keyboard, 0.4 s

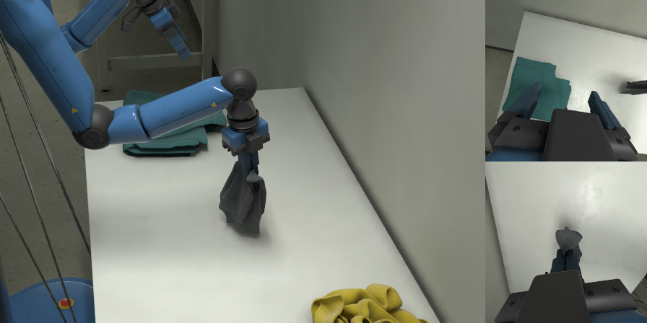R 50 942 1353, 14 99 3, -84 14 -52, 8. L -129 825 1747, 51 85 11, 21 0 -98, 94. Base. Camera 1965, 2 56 83, 100 -4 0

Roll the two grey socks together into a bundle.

R> d6 s9 i2 e11 x3
